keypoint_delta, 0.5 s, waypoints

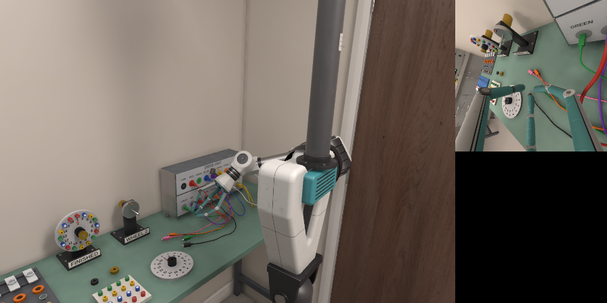R -115 609 1110, -67 67 -32, 61 74 28, 20, tips 0 -22 199, 12 6 200, -11 6 200. Base. Camera 716, 1 29 96, 100 -2 0

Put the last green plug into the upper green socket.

R488570495509496475511502485t500500499i500500500m500500500 B500500500
